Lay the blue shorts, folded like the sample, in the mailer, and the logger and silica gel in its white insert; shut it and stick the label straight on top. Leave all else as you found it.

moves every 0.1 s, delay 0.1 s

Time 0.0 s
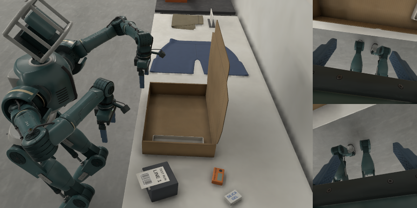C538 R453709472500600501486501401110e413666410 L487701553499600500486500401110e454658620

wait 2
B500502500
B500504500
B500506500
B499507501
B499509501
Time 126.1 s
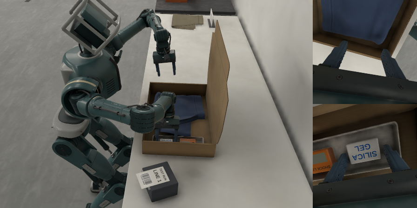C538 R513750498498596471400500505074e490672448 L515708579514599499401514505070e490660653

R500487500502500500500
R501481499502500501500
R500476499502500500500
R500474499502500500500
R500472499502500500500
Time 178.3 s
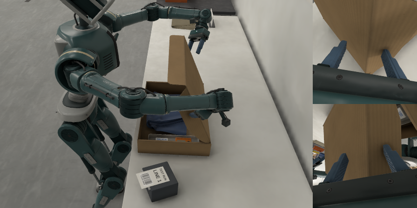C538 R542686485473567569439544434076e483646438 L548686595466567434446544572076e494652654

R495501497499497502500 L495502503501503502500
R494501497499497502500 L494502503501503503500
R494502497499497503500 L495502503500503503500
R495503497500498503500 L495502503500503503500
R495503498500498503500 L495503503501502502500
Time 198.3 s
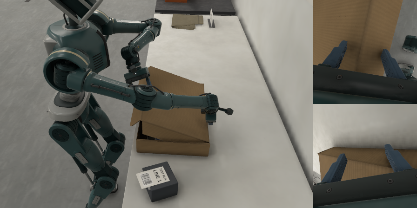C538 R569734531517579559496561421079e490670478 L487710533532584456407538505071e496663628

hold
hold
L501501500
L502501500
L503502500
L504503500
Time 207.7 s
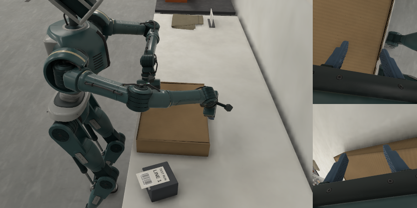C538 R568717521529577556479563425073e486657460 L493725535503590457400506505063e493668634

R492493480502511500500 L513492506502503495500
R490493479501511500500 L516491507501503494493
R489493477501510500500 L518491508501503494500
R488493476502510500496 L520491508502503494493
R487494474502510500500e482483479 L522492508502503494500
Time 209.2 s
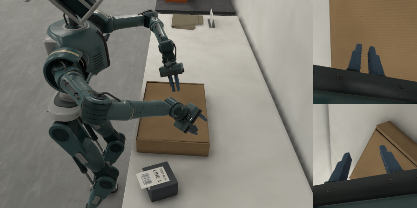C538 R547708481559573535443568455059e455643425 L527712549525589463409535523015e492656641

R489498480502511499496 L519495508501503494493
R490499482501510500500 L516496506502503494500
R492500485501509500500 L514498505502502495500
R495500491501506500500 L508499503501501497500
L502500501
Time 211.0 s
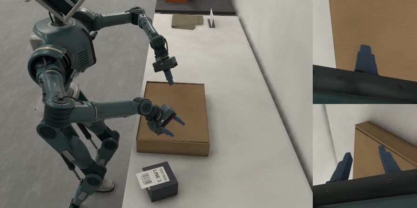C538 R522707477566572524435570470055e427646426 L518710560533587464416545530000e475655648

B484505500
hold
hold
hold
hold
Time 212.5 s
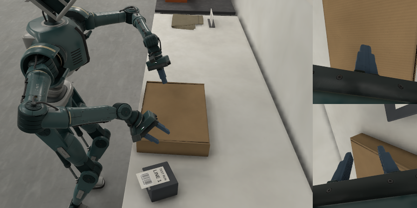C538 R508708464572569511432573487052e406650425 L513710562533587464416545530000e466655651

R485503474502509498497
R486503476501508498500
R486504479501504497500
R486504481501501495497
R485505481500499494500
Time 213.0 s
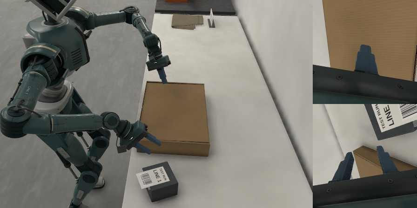C538 R500710450576565504435576497046e393654423 L513710562533587464416545530000e466655651

R484506481500498494500
R484507480501498493500
R484507481501498493496e475506504
R484508482500498494500e478506504
R485509483500498494497
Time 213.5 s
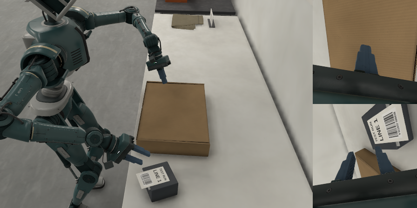C538 R492713440584555507446584496042e378657424 L513710562533587464416545530000e466655651

R485510485501498494500
R486509486501499494500
R488509487501499494500
R490510489501498494496
R492510492500498494500
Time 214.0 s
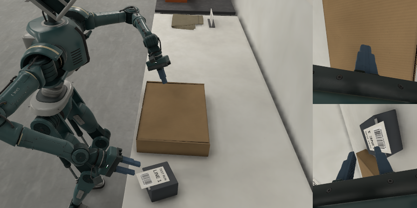C538 R484718432589544510456590496035e371657426 L512710562533587464416545530000e466655651

R494509493500498493500
R495509495501497494500
R496510497501495495500e514495496
R497511498501495495500e517495496
R497512498502495494497e520497496
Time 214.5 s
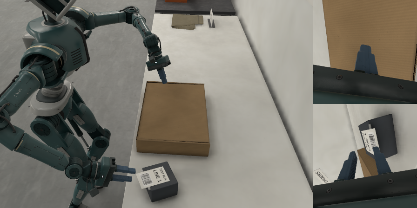C538 R481724429593533516467594495035e373657425 L513710562533587464416545530000e466655651

R497512498502495494500e522499496
R497513499501495495500e524499496
R498512499501495495500
R499511499502495495496
R499511500502495495500
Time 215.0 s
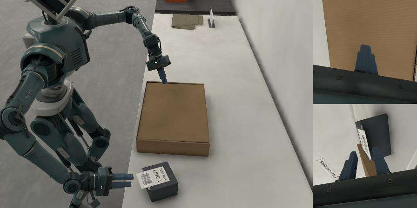C538 R480730428594522525478597495031e385656423 L513710562533587464416545530000e466655651

R498510501501494495500
R499508501501494494500e520510503
R500505501502495495500
R499504501501498497500
hold
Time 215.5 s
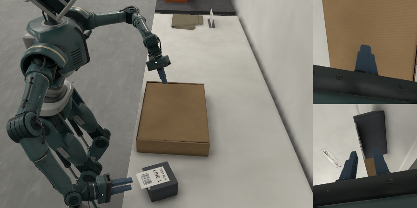C538 R479735428593513535488599496031e397661424 L513710562533587464416545530000e466655651

R500500500500500500500
hold
hold
R503499500500500500497
R506498501
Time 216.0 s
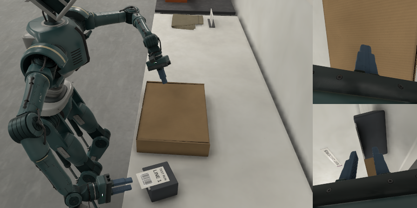C538 R479735428593512535489599496029e398661424 L513710562533587464416545530000e466655651

R509498502
R510499502
R510499502e501502501
R510499502500500500497e501504500
R509500502e502502501
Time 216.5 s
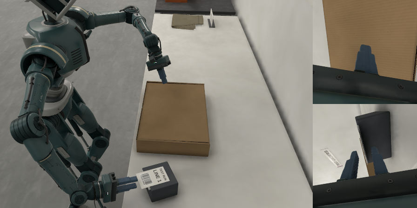C538 R484734429593512535489599496025e400662424 L513710562533587464416545530000e466655651

R510499503e502502501
R508501503e502502501
R508501504500500500496
R508500503
R507499503
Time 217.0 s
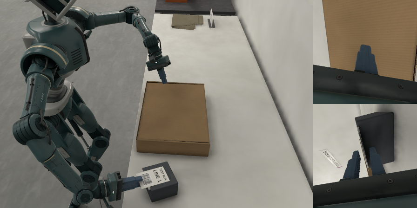C538 R489734430593512535489599496021e401663425 L513710562533587464416545530000e466655651

R505500502
R504500501
hold
hold
R500500500500500500492
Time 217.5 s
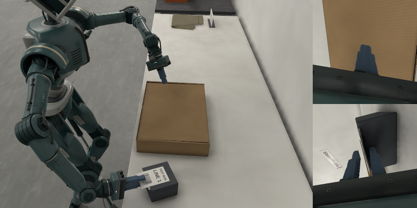C538 R491734431593512535489599496021e403664425 L513710562533587464416545530000e466655651

hold
hold
hold
R499500500500500500495
hold
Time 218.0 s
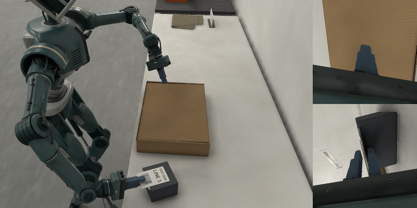C538 R491734431593512535489599496008e403664425 L513710562533587464416545530000e466655651

R500500500
R500500500500500500494
hold
hold
hold
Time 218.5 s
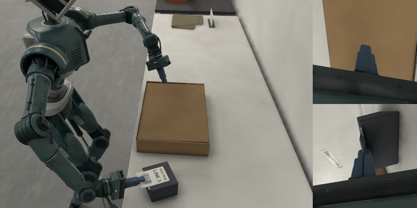C538 R491733431593511535490599496000e402664425 L512710562533587464416545530000e466655651

hold
hold
hold
hold
R500503500499500502500
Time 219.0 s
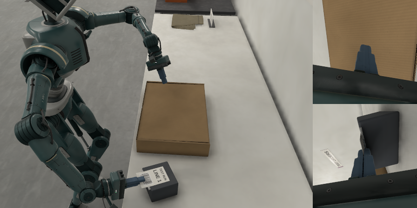C538 R491733431593511535490599496000e402664425 L512710562533587464416545530000e466655651

R500502500498500503500
R500500500498500504500
R500498500
R501496500499500502500
R501495500499501502500
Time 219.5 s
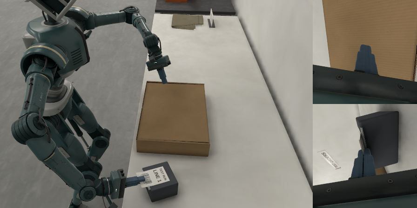C538 R491732431592515535486599495000e401662425 L513710562533587464416545530000e466655651

R501495500499500502500
R501495500499500503500
R501495500499500503500
R501494500499500502500
R501495500499500503500
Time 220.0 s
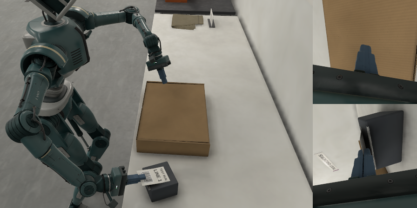C538 R492729432592520535481598493000e397660424 L513710562533587464416545530000e466655651

R502494500499500503500
R502494500499500502500
R502494500499500502500
R502494500499500503500
R502494501499500503500
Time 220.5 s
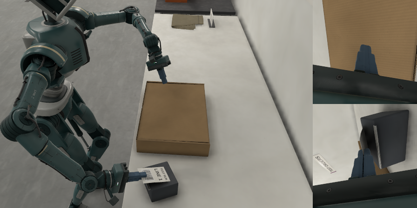C538 R493726432590525534476597491000e394658423 L513710562533587464416545530000e466655651

R503494501499500503500
R503494501499500503500
R503494502499500503500
R502494501499500503500
R502494500499500502500
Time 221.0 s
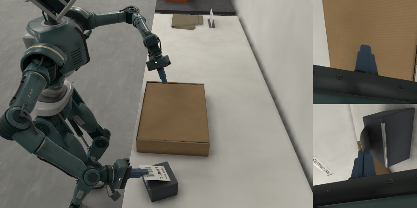C538 R494723432589532534470595489000e391656423 L513710562533587464416545530000e466655651

R502493501499500502500
R503493502
R503492501500501501500
R503492502500501500500
R502492502
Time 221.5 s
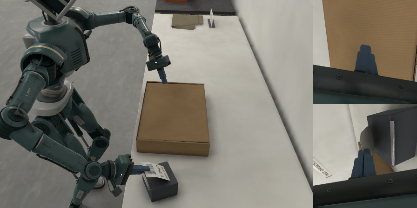C538 R496719433588534533468594488000e388655423 L513710562533587464416545530000e466655651

R503491503500501500500
R503491503
R503492503500501500500
R503493503
R503493503
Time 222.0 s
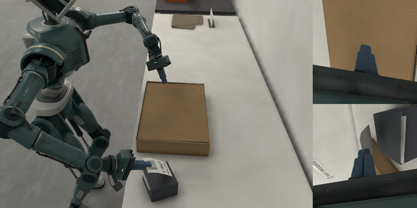C538 R497714435589534531467594489000e386655423 L513710562533587464416545530000e466655651

R502493502500501500500
R501495502
R501496502
hold
hold
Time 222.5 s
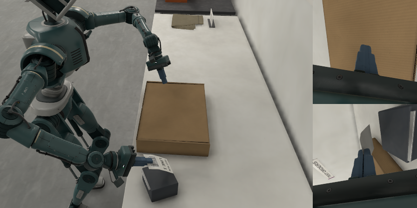C538 R498711436589534531467594489000e385654423 L513710562533587464416545530000e466655651

R500500500
hold
R500500501500501499500 L500500500500501500500
R501499505500502498500 L502499500502504500500
R502498508501502497500 L504499500505508499500
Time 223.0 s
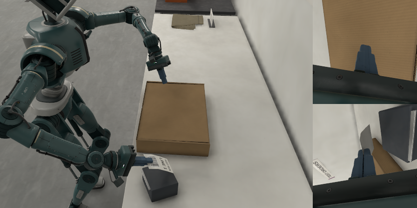C538 R498711436589534530468594489000e385654423 L513710562533587464416544531000e466655651

R502499512501503496500 L505498499506510499500
R503499516501503496500 L505498499506510500500
R503499520501502496500 L507497500505510499500
R503499522501502496500 L508497500505510499500
R504499523501503496500 L509497499506510499500
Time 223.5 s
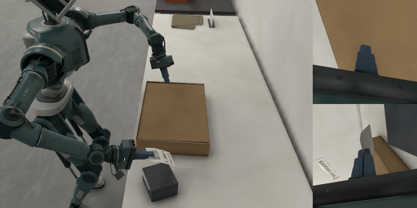C538 R500711445593527526474596493000e386655423 L516709562528590467424542551000e468653648

R504499523501503496500 L509497499506510499500
R504499524501503495500 L509497499505510500500
R503499524501503496500 L509497500505510500500
R504499525500503498500 L509497500506510499500
R504499525500503499500 L510497500506510499500
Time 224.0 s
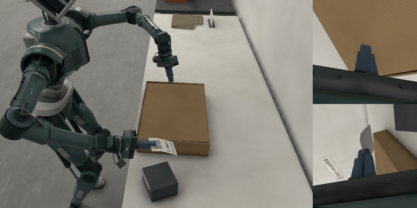C538 R502710458596519521481598496000e392656423 L521707561523593472436536568000e470652642

R504500527500503500500 L509497499505510499500
R505500530500504500500 L509498499505510499500
R505499532500504500500 L509498500506510499500
R505500532500503501500 L508499500506509499500
R505500533500503500500e532503507 L507499500505509499500
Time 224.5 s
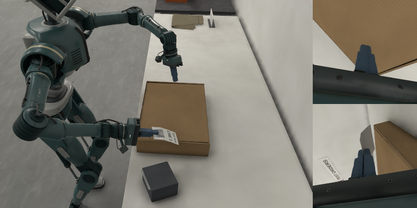C538 R504710474597520514481598497000e403658424 L526706561519596478452529583000e472650636

R505500534500503500500e537501510 L506500500505510499500
R506499533500503500500e536503512 L505500500505508499500
R505499533500503500500 L504500499504506500500
R505500533500503500500 L505500497503506500500
R505500532500503500500 L505501496503506500500
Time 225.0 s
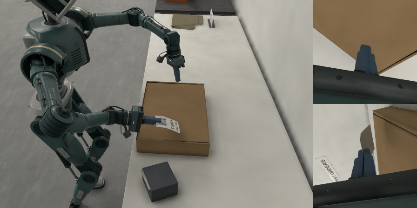C538 R507710492598520509480598498000e421660430 L529706561517597484465522591000e474649630

R505499530500503500500 L504502496503505499500
R505499528500503500500e532502521 L504502495503505499500
R505500527500503501500 L504501494503505500500
R505500527500502502500 L504501494503505500500
R504501527500502502500 L503501493503506499500
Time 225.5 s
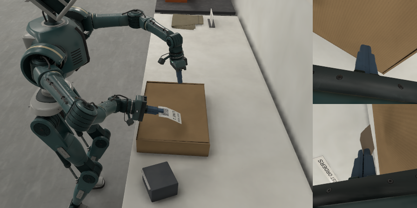C538 R510710508598522503478598499000e439663441 L531706558516598487475516595000e475650624

R505502527500502501500 L503502492503506499500
R506502527501502501500 L503502492503505500500
R506502527500502502500 L503502492503505500500
R505502526500501502500 L503502492503505499500
R505502525500501502500 L503502492503505499500
